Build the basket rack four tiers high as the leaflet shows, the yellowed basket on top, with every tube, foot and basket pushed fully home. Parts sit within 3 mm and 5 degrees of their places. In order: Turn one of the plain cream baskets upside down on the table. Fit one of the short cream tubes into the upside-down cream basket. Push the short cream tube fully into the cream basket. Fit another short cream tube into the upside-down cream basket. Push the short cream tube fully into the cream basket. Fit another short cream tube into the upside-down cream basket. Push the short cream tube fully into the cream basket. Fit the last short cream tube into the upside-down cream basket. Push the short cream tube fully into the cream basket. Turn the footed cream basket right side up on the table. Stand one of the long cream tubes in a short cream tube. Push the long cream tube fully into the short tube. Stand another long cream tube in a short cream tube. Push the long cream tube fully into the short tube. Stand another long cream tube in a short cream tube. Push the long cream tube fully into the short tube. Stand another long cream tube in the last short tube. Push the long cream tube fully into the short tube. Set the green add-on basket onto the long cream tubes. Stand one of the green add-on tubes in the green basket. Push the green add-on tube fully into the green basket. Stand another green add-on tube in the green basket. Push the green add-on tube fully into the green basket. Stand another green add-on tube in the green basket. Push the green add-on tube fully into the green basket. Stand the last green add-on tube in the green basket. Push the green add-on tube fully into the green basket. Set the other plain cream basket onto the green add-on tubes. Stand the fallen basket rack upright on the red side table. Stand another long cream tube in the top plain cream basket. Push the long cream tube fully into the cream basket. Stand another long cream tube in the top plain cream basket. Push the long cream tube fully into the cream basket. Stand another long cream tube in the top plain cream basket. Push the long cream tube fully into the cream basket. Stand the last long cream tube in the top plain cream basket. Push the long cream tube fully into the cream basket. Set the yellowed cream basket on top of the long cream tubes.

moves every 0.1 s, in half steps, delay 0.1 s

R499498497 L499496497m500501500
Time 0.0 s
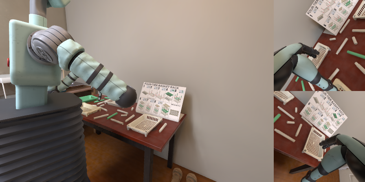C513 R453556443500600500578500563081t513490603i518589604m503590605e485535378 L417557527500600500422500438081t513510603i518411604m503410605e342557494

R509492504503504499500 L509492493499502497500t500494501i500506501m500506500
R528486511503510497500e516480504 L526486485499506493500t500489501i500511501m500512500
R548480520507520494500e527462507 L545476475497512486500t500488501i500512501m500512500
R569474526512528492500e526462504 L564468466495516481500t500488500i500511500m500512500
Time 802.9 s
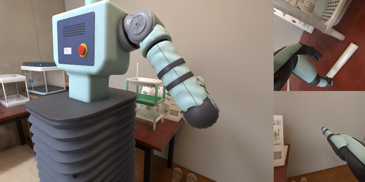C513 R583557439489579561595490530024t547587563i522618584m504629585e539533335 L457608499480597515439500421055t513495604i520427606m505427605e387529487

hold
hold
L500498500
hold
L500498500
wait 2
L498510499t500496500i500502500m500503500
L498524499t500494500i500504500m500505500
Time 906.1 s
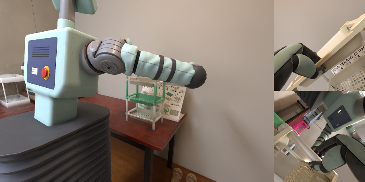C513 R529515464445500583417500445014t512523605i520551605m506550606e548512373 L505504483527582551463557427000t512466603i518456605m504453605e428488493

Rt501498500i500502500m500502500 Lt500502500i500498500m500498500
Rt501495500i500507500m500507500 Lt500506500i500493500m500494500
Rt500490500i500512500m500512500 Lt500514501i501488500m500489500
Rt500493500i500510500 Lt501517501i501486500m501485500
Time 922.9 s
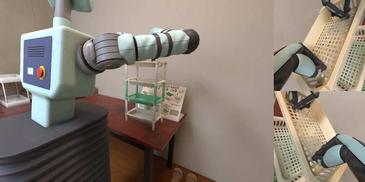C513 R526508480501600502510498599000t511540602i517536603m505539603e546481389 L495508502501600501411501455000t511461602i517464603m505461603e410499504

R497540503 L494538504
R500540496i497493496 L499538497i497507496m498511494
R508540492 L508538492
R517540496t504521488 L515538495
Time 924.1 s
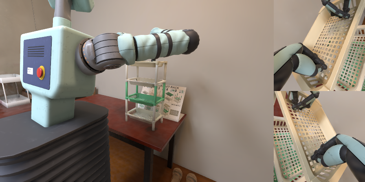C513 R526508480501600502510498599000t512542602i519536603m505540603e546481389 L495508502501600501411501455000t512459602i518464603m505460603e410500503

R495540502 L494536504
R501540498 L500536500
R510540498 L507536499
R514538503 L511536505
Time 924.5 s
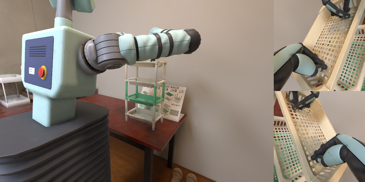C513 R525508479501600502510498599000t512542602i519536603m505540603e547481388 L494508501501600501411501454000t512459602i518464603m505460603e409500504

R515538511 L512536512
hold
hold
R506518502 L503516503
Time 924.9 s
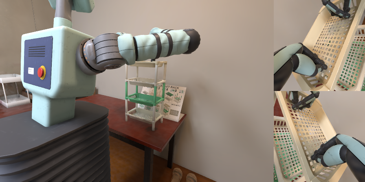C513 R525508479501600502510498600000t512542602i519536603m505540603e547481388 L494508502501600501411501454000t512459602i518464603m505460603e410499504

R500496496 L497494497
R500472496 L497470497
R498448495 L496446494
R491428490 L491426490
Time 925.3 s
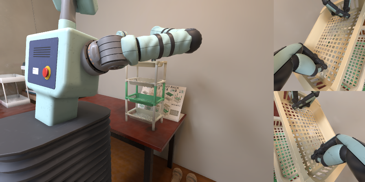C513 R527505480500600500510500600000t513543602i520537603m505540604e547479387 L495505502499600500411499454000t512459602i518464603m505460604e409496504

R489428491 L490426492
R494456498 L495456496
R499488502 L499490502
hold
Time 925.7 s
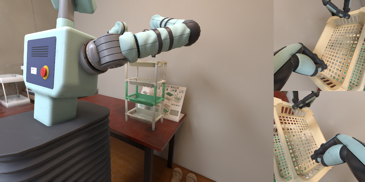C513 R525493478500600500510500600000t513543602i520537603m505540604e545472388 L494492500500600500411500454000t512459602i518464603m505460604e411486503

Rt502514493i497495497m499492495 Lt502485492i499505497m499508496
R498500499t500506497i499498500m499496498 Lt501493496i501501499m499504498
Rt499498500i501502501m499499500 Lt499501500i502497501m499500501
Rt498496500i502502501m499501501 L495500496t499504501i502496502m500499502
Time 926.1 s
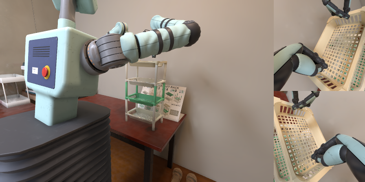C513 R526493478500600500510500600000t513542602i520539605m504540604e545472388 L494493501500600500411500454000t513458601i520463603m504460604e411487504

Rt498496500 Lm500499501
Rt498498500 L498502499t498503500
Rt498498500 Li501498501
Ri501502501
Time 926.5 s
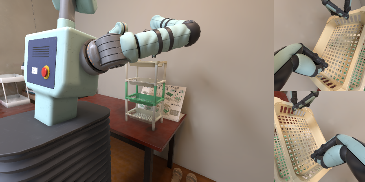C513 R526493478500600500510500600000t512540602i521539605m504540604e545472388 L494493501500600500411500454000t512460601i521461605m504460605e410487504

Lm500499501
R487494501499498502500t498494501i502505501m499504502 L494496504499498497500t497506502i502495502m499496502
R468488504496494505500t497480503i504517504m500518504 L489492515493492495500t497520503i505482504m500482504
R442482509492488508500t497467503i504533504m500534504 L486488529488484493500t497533503i504467504m500465504e491510505
R419476512492484514500t499464501i501536501m500533501 L481488542483478489500t499535500i501466500m500467500
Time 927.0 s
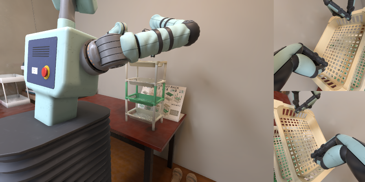C513 R523492479498600499508501600000t511535602i522543606m503545606e544472390 L493492502502600498412500452000t511465603i523455606m503455606e409487504

R408480507490482520500t501476499i498524498m501520498 L474492548479474487500t501524499i497478499m501480498
R407492500489482526500t501488499m501510497 L470498546482474486500i497488498m501491497
R416506489492484529500i497504498e496512520 L468506545482472486500i498493499
R427522478494488534500t501499500i498501499e506522500 L465512544482472486500t501501500i499494498
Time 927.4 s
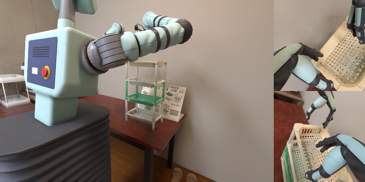C513 R504489480485598490494509599063t511501604i523577607m504577607e540469398 L489491512512598485423500437063t511499604i523424608m504423607e403489507

R439540470496494535500e516540487 L462520540484472487500i499495498
R451552460498500536500 L456526538486470488500t501500501
R465568453498506536500 L448536537486470488500m501500500
R478576448498510536500t501500501i499500500m501499500 L444542535486472488500t501499501i499497498m501501500
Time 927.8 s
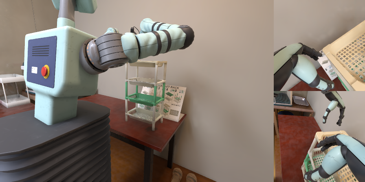C513 R489497474462591486487509599066t512500604i521578606m504579606e544476394 L481495521527594477439499421066t512500604i521422607m504421606e392495510

R490582446497514533500 L439550531486472488500i499497498e434552503
R500588444497516529500 L435556525488470488500i500497498e427556498
R505590441497518527500 L431562521489472489500i500497498
R509588441495520524500 L429566516491476490500i500497498
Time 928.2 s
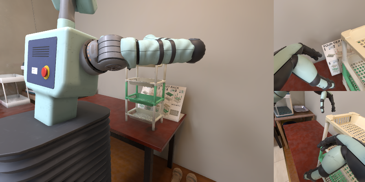C513 R486515463439579490494508599066t512500605i520578606m505578606e549491379 L468507529542588476458495409065t512499605i520422607m505422606e376506510

R514588441493522521500 L430570508493478491500i500496498
R517586442492522518500 L429572503493480491500i501496498
R521586444493520517500 L431574500494482493500i501496498e427550463
R523586445492520514500 L435576495494484493500i501497498
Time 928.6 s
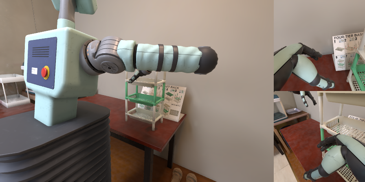C513 R489534450426567498509513599066t513500605i520578606m505578606e550499360 L453522531553582479474493404065t512499605i520422607m505422606e356516505

R525586445490522513500 L437578489496486494500i500497498
R525586445490522513500 L439578486496486494500i500497498
R527586444489520511500 L440578482496488494500i500496498
R529584445490520509500 L442578478497492497500i500496498
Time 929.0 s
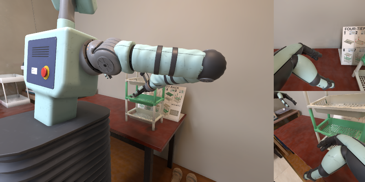C513 R495556437419558508525522594066t513500605i520578606m505578606e546503343 L437542529561578483486490401064t512499605i520423608m505422606e337528491

R532580448490518509500 L445580477497492497500i500496498e451544434
R531578450488518508500 L448580474495494496500i500496498
R526564457491514507500 L449582470495494496500i501496498
R519542471494510504500 L453582468497496497500i501496498
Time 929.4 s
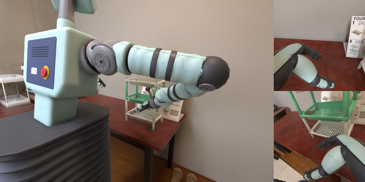C513 R501572428417554515536530588066t513500605i520578606m505578606e543507337 L427557524564576484490488401065t512499605i520422607m505422606e328535479

R509524482 L457582467497498497500i501497498
L460580471497498497500i500497498
L467566475497498497500i500497498
L477546482i500496498
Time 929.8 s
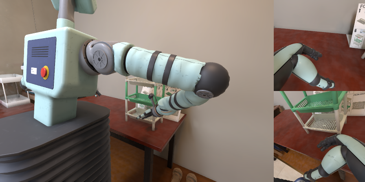C513 R504578423417552517539533586066t513500605i520578606m505578606e541510333 L417576518566573484492486401064t512499605i520422607m505422606e322541464

L488526488i500496498
Li500496498
Li500497498
L501496498498500499500i501497498
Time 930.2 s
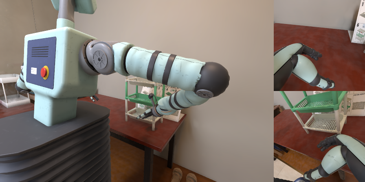C513 R504578423417552517539533586066t513500605i520578606m505578606e541510334 L414583515567572484493485401065t512499605i520422607m505422606e320543459

Li501497498
Li501496498
L498498499i500496498
Li500496498
R501498498 Li500496498
Li500496498
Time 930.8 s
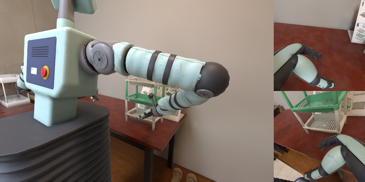C513 R504578423417552517539533586066t513500605i520578606m505578606e541510334 L414583515567572483492484402064t512499605i520422607m505422606e320543459

Li500496498
Li501497498
Li501497498
Li501497498
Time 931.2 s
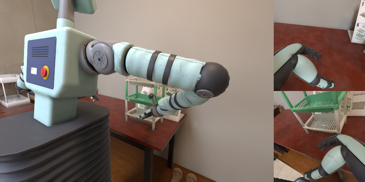C513 R504578423417552517539533586066t513500605i520578606m505578606e541510333 L414583515567572483492484402065t512499605i520422607m505422606e320543459

Li500496498
Li500496498
Li500496498
Li500496498
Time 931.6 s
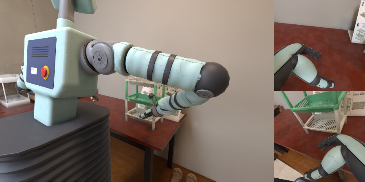C513 R504578423417552517539533586066t513500605i520578606m505578606e541510333 L414583515567572483492484402065t512499605i520422607m505422606e320543459

Li500497498
Li500497498
Li501497498
Li501496498
Li501496498
Li500496498
Li500496498
Li500496498
Li500497498
Li500497498
Li500497498
Li501496498
Li501496498
Li501496498
Li500496498
Li500497498
Li500497498
Li500497498
Li500496498
Li500496498
Li501496498
Li501496498
Li501496498
Li500497498
Li500497498
done
